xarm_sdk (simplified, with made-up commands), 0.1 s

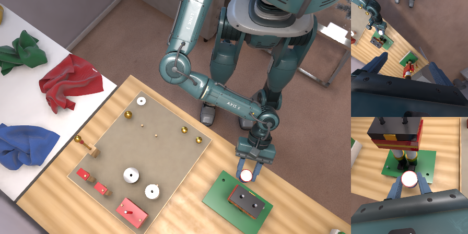R 534 -57 853, 70 -11 -71, -15 -99 0, 38. L 513 205 1315, 0 0 -100, 0 100 0, 110. Base. Camera 685 -266 1767, -34 -4 -94, -10 99 0
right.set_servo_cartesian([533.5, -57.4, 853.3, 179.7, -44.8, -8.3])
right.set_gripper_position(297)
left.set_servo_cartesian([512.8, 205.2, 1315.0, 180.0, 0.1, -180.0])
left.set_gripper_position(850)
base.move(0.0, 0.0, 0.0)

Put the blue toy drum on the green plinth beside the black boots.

right.set_servo_cartesian([544.8, -11.2, 844.3, 180.5, -44.7, -8.0])
right.set_gripper_position(220)
left.set_servo_cartesian([512.6, 204.9, 1315.1, 180.0, 0.1, -180.0])
base.move(0.0, 0.1, 0.0)
